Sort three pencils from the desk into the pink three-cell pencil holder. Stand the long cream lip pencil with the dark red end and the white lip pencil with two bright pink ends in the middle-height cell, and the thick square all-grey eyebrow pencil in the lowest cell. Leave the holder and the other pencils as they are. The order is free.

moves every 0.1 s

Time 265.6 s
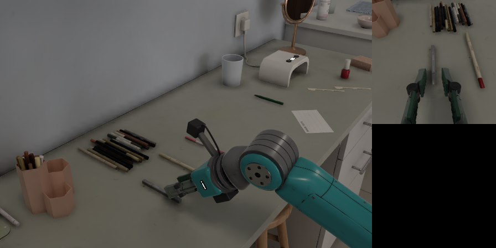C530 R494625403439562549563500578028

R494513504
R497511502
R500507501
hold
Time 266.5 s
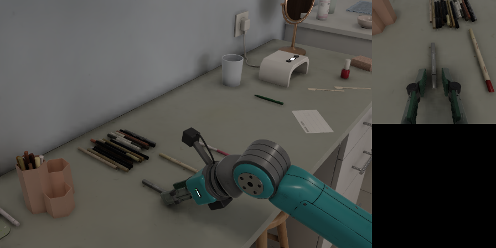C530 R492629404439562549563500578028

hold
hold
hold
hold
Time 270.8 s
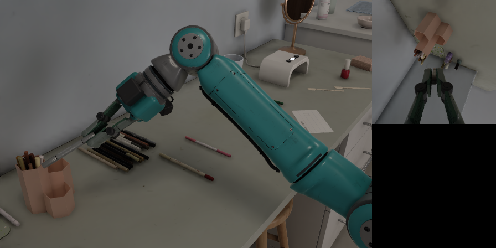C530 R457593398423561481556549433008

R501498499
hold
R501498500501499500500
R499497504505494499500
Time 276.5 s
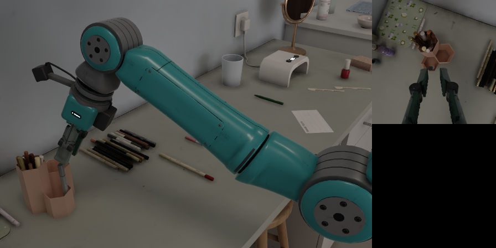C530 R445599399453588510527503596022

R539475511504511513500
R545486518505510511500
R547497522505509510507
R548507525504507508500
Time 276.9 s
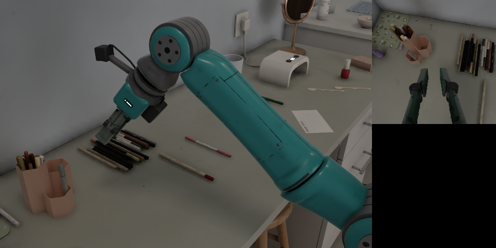C530 R465595407442578523540503591022

R547512526503506506500
R546514526503506505500
R545516525503506505500
R544518525503505505500
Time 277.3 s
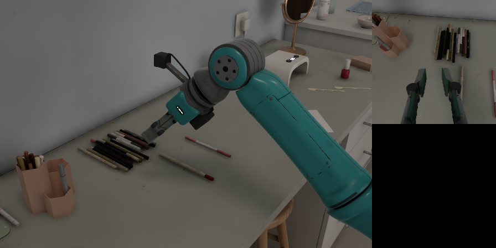C530 R485602419438572532548503588029

R543519526503505504500
R543520526503505503500
R542521525503505503500
R542521525503505503500
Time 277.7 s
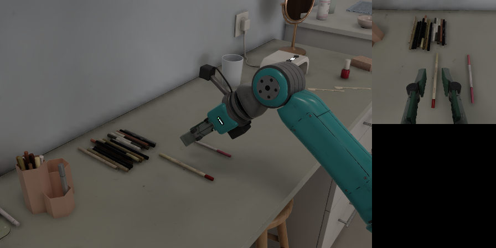C530 R504612431437567539554502584029

R541521524503506503500
R538520522503506503500
R534518519503505502500
R528515515502504501500
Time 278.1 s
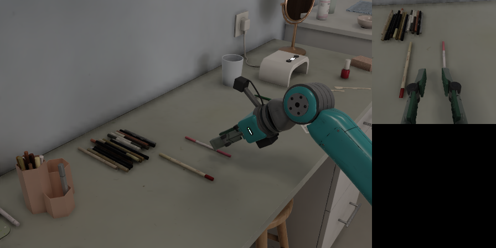C530 R520621440437563546560501580029

R523512512502504501500
R513507507
R504501502
hold
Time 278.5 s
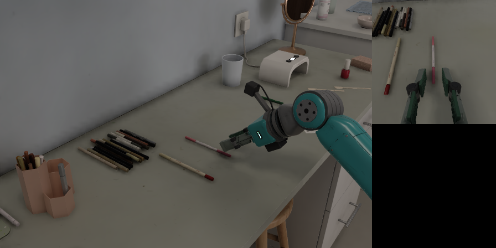C530 R524623443438562549562500578029

hold
R496506502
R493513504500501500500
R495513503
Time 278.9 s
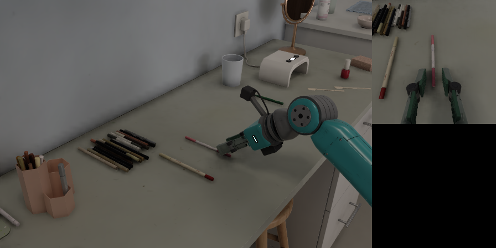C530 R522627444439562549563500578029

R498510501
R499504500
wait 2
R501499500500500500471
hold
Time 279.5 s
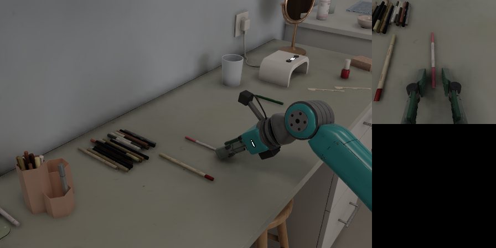C530 R522630445439562549563500578029

hold
hold
hold
hold
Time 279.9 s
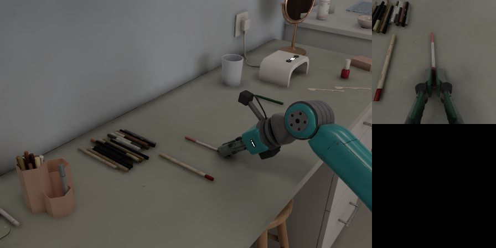C530 R522630445439562549563500578006

hold
hold
hold
hold
R495487498495502504500
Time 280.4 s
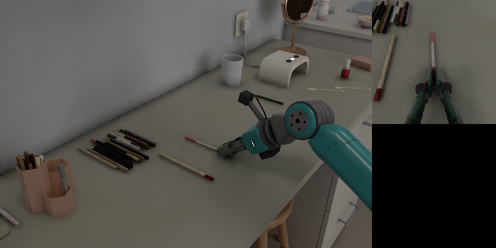C530 R522629444438562549563502577006

R490476496489505509500
R487473495486506510500
R486473495485505510500
R485473495485505510500
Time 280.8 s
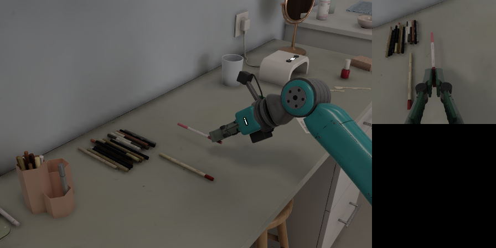C530 R515617443433562541567528568006

R484475495485506509500
R482475494485506508500
R482476494486505508500
R489486495491503505500
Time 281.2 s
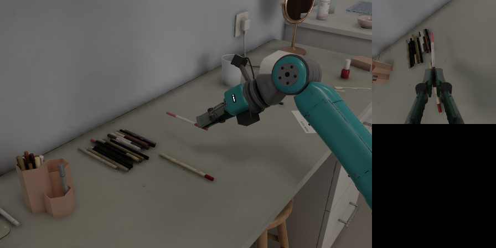C530 R508608440429562534568549554006

R497495498
hold
hold
R492490496493502503500
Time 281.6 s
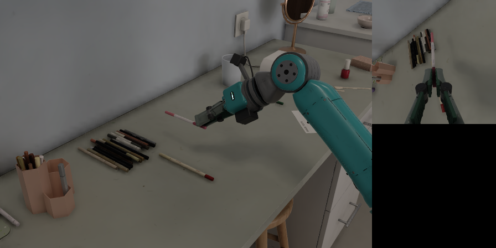C530 R507607440428562532568551552006

R482480493486505506500
R478477492484505506500
R478479492484505506500
R477480491484506506500
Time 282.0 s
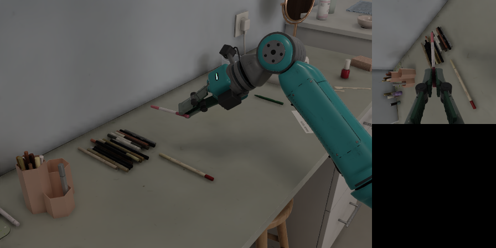C530 R497598436425562524566568532006

R477480491483506505500
R477481491483505505500
R476483490483505504500
R476484490483506504500
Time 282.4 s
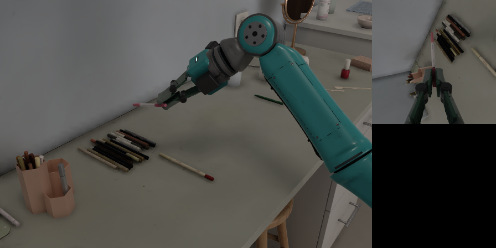C530 R486590432423562514563577506006

R476484490483506503500
R477485490483505502500
R477486490483505502500
R476487490483506502500
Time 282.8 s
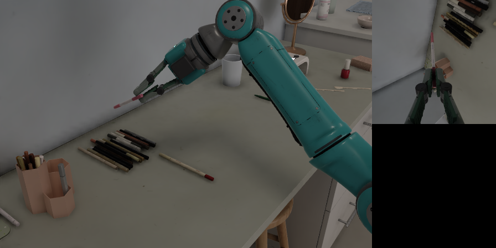C530 R475585428422562504560577480006

R477488490483506501500
R478489491483505501500
R478491490482505500500
R479492490482506499500
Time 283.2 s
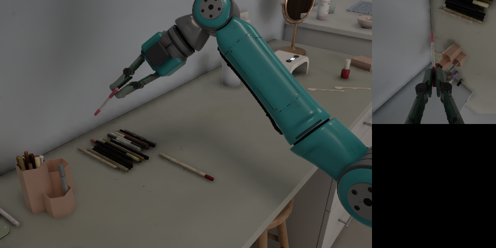C530 R464581424422562494557568454006

R480493491483506499500
R480494491483505499500
R482495492484505498500
R490496495491503499500
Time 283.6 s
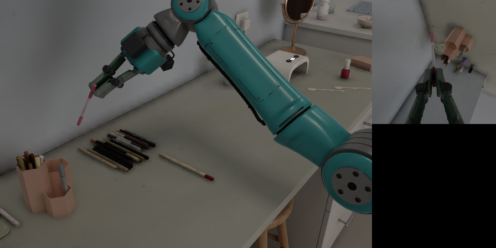C530 R456579420422561485554553435006

R498498498497501500500
hold
hold
R498497497494502498500
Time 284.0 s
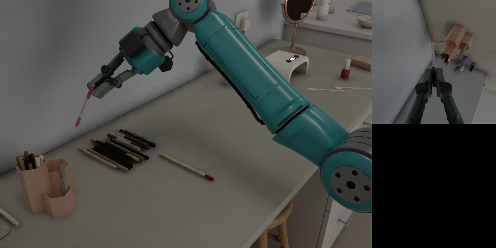C530 R456579420422561484554551433006

R495495495486505496500
R490495491484506495500
R486497488484505495500
R484499487484505495500
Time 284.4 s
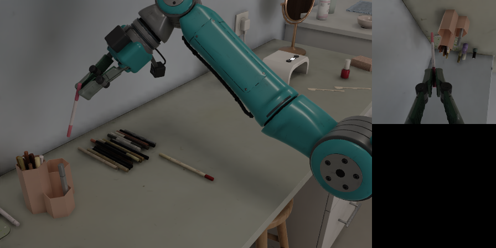C530 R450578416426562475551528419006

R485503489484506495500
R487507495484506495500
R489512499484506495500
R488516501490506491500
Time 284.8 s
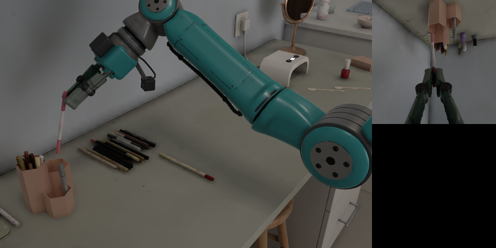C530 R444583414429562467544503410006

R487521500497506487500
R488526500501505486500
R490529500501505488500
R493526500501503492500
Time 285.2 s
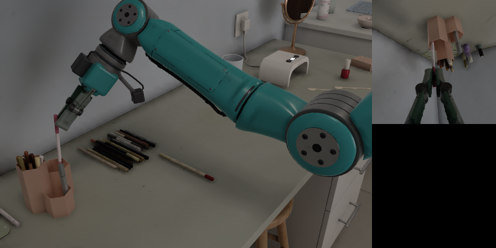C530 R438595414439574471537495407006

R498522501501502495500
R500515501
R500510501
R501504500
